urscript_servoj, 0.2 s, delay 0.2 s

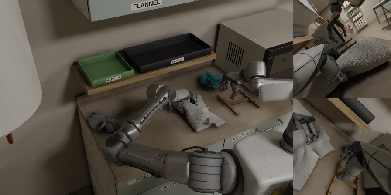R joints 65 57 -63 120 46 -72 65, 665 -137 105, 7 2 -100, 96 26 8, 52, tips 13 17 134, 25 85 135, 7 85 135, -11 86 132. L joints 50 45 -43 101 93 -49 -29, 666 57 41, 9 -37 -93, -22 90 -38, 43, tips 14 -20 134, 25 -79 136, 6 -79 135, -11 -79 131. Torso joints 664. Base. Camera -419 521 996, 78 -18 -61, -23 -97 -1
servoj([1.1384, 0.9883, -1.0980, 2.1006, 0.7973, -1.2589, 1.1432]) # right
rq_move(126) # right
set_thumb([0.013, 0.017, 0.134]) # right
set_index([0.025, 0.085, 0.135]) # right
set_middle([0.007, 0.085, 0.135]) # right
set_ring([-0.011, 0.086, 0.132]) # right
servoj([0.8800, 0.7853, -0.7526, 1.7633, 1.6236, -0.8577, -0.5025]) # left
rq_move(149) # left
set_thumb([0.014, -0.020, 0.134]) # left
set_index([0.025, -0.079, 0.136]) # left
set_middle([0.006, -0.079, 0.135]) # left
set_ring([-0.011, -0.079, 0.131]) # left
set_torso([0.664])
set_base([0.000, 0.000, 0.0000])

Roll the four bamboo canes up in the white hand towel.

servoj([1.1588, 0.9125, -1.1275, 2.0604, 0.7771, -1.2940, 1.1767]) # right
rq_move(121) # right
set_thumb([0.013, 0.015, 0.134]) # right
set_index([0.025, 0.086, 0.135]) # right
set_middle([0.007, 0.086, 0.135]) # right
set_ring([-0.011, 0.087, 0.132]) # right
servoj([0.8826, 0.7867, -0.7515, 1.7650, 1.6242, -0.8592, -0.4994]) # left
rq_move(116) # left
set_thumb([0.012, -0.012, 0.134]) # left
set_index([0.025, -0.084, 0.136]) # left
set_middle([0.006, -0.084, 0.135]) # left
set_ring([-0.011, -0.086, 0.131]) # left
set_torso([0.662])
